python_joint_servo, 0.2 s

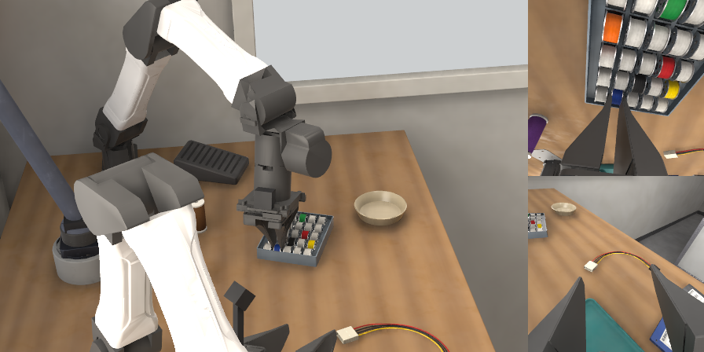R joints -63 15 133 70 17 30, 289 -380 127, 77 59 -23, 63 -69 35, 75. L joints 54 34 81 59 77 -62, 311 -42 29, -11 -23 -97, 89 -45 0, 11. Camera 144 -1192 859, 11 85 -52, 99 -16 -5
right.servo_j([-1.105, 0.255, 2.326, 1.222, 0.298, 0.519])
right.gripper.move(0.075)
left.servo_j([0.935, 0.588, 1.407, 1.026, 1.341, -1.088])
left.gripper.move(0.011)

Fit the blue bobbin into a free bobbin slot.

left.servo_j([0.935, 0.589, 1.408, 1.023, 1.339, -1.090])
left.gripper.move(0.026)
